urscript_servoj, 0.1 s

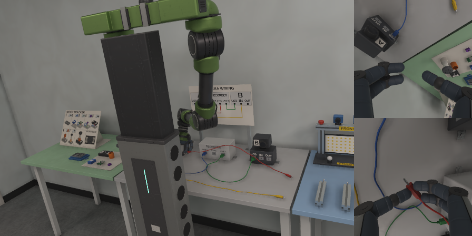R joints -47 13 72 22 -105 49, 366 122 836, 18 2 -98, 98 1 18, 8, tips 0 -11 129, 12 9 131, -12 20 130. L joints 14 -13 130 -45 -113 -71, 368 388 1024, 30 21 -93, -70 71 -7, 29, tips 0 24 130, 12 -22 131, -12 -22 130. Torso joints 747. Base. Camera -1035 -763 1576, 80 53 -29, 51 -85 -15
servoj([-0.8261, 0.2340, 1.2607, 0.3884, -1.8358, 0.8471]) # right
rq_move(238) # right
set_thumb([0.000, -0.011, 0.129]) # right
set_index([0.012, 0.009, 0.131]) # right
set_middle([-0.012, 0.020, 0.130]) # right
servoj([0.2509, -0.2205, 2.2639, -0.7913, -1.9757, -1.2449]) # left
rq_move(196) # left
set_thumb([0.000, 0.024, 0.130]) # left
set_index([0.012, -0.022, 0.131]) # left
set_middle([-0.012, -0.022, 0.130]) # left
set_torso([0.747])
set_base([0.000, 0.000, 0.0000])

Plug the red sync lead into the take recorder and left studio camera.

servoj([-0.7923, 0.3205, 1.0287, 0.4853, -1.7300, 0.8975]) # right
rq_move(255) # right
set_thumb([0.000, -0.005, 0.126]) # right
set_index([0.012, 0.000, 0.126]) # right
set_middle([-0.012, 0.018, 0.129]) # right
set_thumb([0.000, 0.024, 0.129]) # left
set_index([0.012, -0.023, 0.131]) # left
set_base([0.000, 0.000, -0.0001])
